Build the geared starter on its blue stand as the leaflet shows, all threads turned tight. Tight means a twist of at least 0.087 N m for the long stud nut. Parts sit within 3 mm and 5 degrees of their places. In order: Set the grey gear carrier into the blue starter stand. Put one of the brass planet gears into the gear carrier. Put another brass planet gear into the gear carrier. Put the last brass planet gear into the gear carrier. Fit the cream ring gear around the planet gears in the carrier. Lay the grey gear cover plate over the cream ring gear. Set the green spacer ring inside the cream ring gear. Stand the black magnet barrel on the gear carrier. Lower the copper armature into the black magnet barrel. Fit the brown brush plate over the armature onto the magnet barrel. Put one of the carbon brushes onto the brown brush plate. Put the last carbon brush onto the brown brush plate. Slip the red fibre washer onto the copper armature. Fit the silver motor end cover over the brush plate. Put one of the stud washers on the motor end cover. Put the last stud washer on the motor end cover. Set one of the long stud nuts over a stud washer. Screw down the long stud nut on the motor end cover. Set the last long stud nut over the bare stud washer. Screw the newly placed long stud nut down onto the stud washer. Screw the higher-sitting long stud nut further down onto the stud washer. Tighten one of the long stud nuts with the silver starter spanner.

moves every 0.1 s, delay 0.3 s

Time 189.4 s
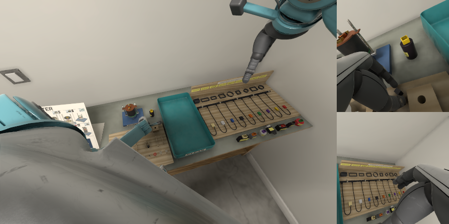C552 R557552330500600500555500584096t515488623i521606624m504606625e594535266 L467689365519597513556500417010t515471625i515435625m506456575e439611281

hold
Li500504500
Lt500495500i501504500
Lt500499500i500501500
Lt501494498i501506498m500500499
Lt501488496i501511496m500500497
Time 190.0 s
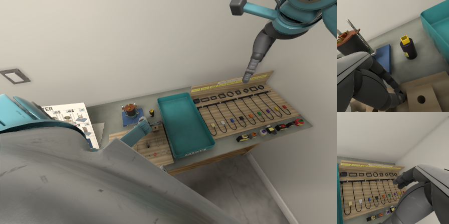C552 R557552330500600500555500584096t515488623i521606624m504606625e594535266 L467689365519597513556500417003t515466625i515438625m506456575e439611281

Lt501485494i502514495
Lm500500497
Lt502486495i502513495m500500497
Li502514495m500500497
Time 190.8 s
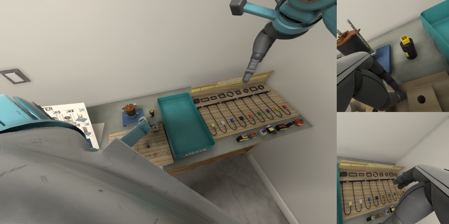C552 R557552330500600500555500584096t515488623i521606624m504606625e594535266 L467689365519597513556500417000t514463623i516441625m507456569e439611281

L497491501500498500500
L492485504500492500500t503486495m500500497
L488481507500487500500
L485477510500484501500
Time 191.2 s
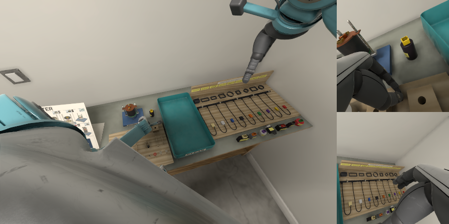C552 R557552330500600500555500584096t515488623i521606624m504606625e594535266 L467688366520597513557500418000t514463624i516441625m507456566e439611281

L484475511500482501500t504486495i502513495m500499498
L483474511500481501500
L483474511500481501500e503498512
L482474511500481501500e502497514
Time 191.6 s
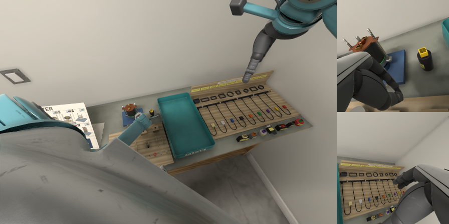C552 R557552330500600500555500584096t515488623i521606624m504606625e594535266 L461680369516597517571500430000t514463624i516441625m507456564e439611280

L482473512500481501500e506497515
L483474511500481501500e510498515
L484474511501481501500e511497517
L483474511501481501500
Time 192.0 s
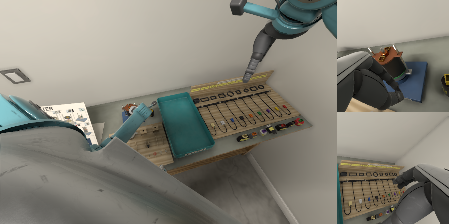C552 R557552330500600500555500584096t515488623i521606624m504606625e594535266 L454669374510597521588501452000t515463624i516441625m507455563e441611284

L482473512500481500500
L482474512500481500500
L483477512500481501500
L486489510500484501500
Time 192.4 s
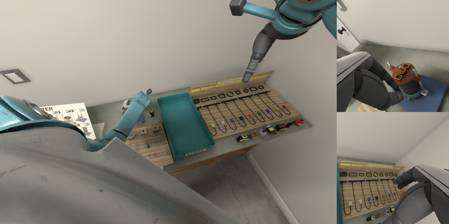C552 R557552330500600500555500584096t515488623i521606624m504606625e594535266 L446658378503597523597502478000t515463624i516441625m507455562e445610291

L488504508500487501500
L493517504500492501500
L497521501
L500515500
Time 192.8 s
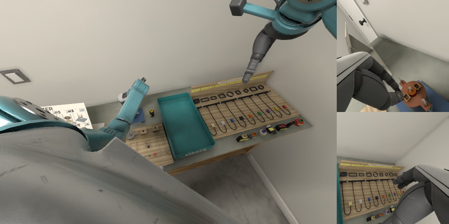C552 R557552330500600500555500584096t515488623i521606624m504606625e594535266 L439651383497597524600502502000t515463624i516441625m507455562e449607300

L501506500
hold
hold
hold
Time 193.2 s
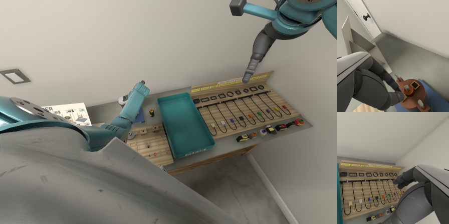C552 R557552330500600500555500584096t515488623i521606624m504606625e594535266 L438658384495597523600503507000t515463624i516441625m507455562e451605302

L500500500500499499500
L500501500500497499500
L500501500500496499500
L500501499500496499500
L500501499500496499500
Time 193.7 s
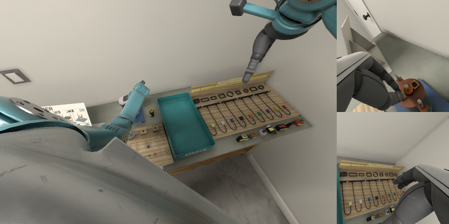C552 R557552330500600500555500584096t515488623i521606624m504606625e594535266 L438658384496597523600503508000t515463624i516441625m507455562e451605303

L500501500500496499500
L500502500500496499500
L500504500
L500503500500499500500
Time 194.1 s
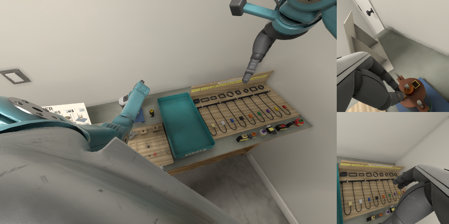C552 R557552330500600500555500584096t515488623i521606624m504606625e594535266 L438658383496597523599501514000t515463624i516441625m507455562e453605304

hold
hold
hold
L500501500
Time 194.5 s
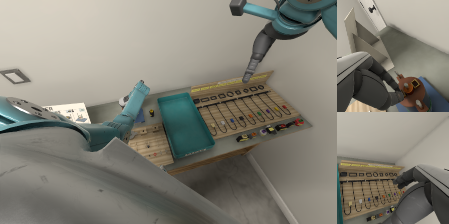C552 R557552330500600500555500584096t515488623i521606624m504606625e594535266 L438659383496597523599500517000t515463624i516441625m507455562e453604305

L500502500499499500500
L500503500
hold
L500502500
L499501500
L499501500
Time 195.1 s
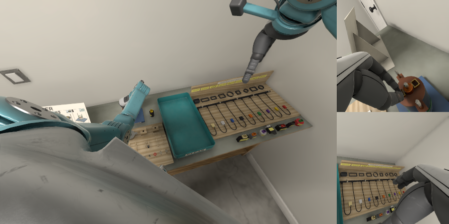C552 R557552330500600500555500584096t515488623i521606624m504606625e594535266 L438660383495597522598501518000t515463624i516441625m507455562e454604306

L500501500
L500502500
L501503500
hold
